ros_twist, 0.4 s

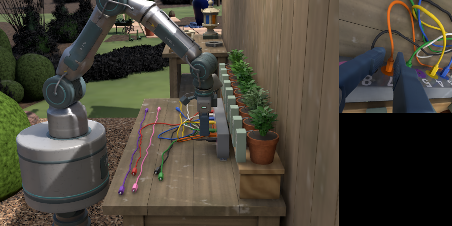R 552 -129 63, 2 22 -97, 8 97 22, 22. Base. Camera 425 -1588 610, 0 95 -31, 100 -1 -3

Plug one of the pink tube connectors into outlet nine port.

twist: {linear: {x: -0.144, y: -0.125, z: 0.091}, angular: {x: -0.02, y: 0.00, z: -0.48}}
gripper: {position: 0.022}
cmd_vel: {linear: {x: 0.000, y: 0.000}, angular: {z: 0.000}}
